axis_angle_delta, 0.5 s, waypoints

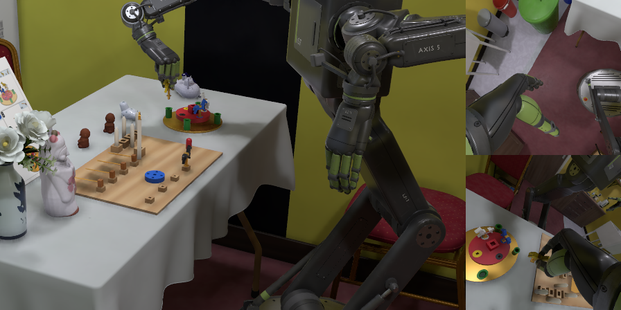R 350 -438 893, -6 4 -100, -69 72 7, 1, tips 16 35 124, 17 56 125, 7 45 63, -10 43 56, -22 42 51. L 141 430 1029, -47 -32 -83, -68 -47 56, 96, tips 15 12 123, 21 -106 124, 4 -106 125, -13 -107 122, -28 -104 102. Base. Camera 721 1685 1635, -24 -88 -41, -97 24 6

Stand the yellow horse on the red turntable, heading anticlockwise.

right position: -3.9 -6.9 -1.6; rotation: 0.03 0.04 -1.00 20.0; gripper: 0.0; thumb: 0.2 1.2 -0.4; index: 0.2 -1.2 -0.5; middle: 0.0 0.0 0.0; ring: 0.0 0.0 0.0; little: 0.1 -0.1 0.0
left position: 0.0 0.0 0.0
base: 0.0 0.0 0.0
